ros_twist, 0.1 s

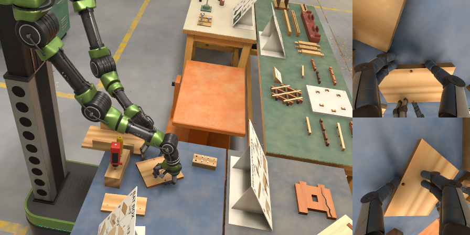R 596 -253 808, -34 13 -93, -86 36 37, 42, tips 0 -31 146, 12 28 146, -12 28 147. L 526 -111 798, 4 -9 -100, 91 41 1, 59, tips 0 38 146, 12 -38 146, -12 -38 147. Base. Camera 697 -1358 2108, -5 77 -64, 99 14 9

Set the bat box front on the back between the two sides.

right_twist: {linear: {x: 0.001, y: 0.000, z: 0.013}, angular: {x: 0.00, y: 0.00, z: 0.00}}
right_gripper: {position: 0.027}
right_thumb: {thumb_x: 0.000, thumb_y: 0.000, thumb_z: 0.000}
right_index: {index_x: 0.000, index_y: 0.000, index_z: 0.000}
right_middle: {middle_x: 0.000, middle_y: 0.000, middle_z: 0.000}
left_twist: {linear: {x: 0.000, y: -0.001, z: 0.015}, angular: {x: 0.00, y: 0.00, z: 0.00}}
left_gripper: {position: 0.062}
left_thumb: {thumb_x: 0.000, thumb_y: 0.000, thumb_z: 0.000}
left_index: {index_x: 0.000, index_y: 0.000, index_z: 0.000}
left_middle: {middle_x: 0.000, middle_y: 0.000, middle_z: 0.000}
cmd_vel: {linear: {x: 0.000, y: 0.000}, angular: {z: 0.00}}
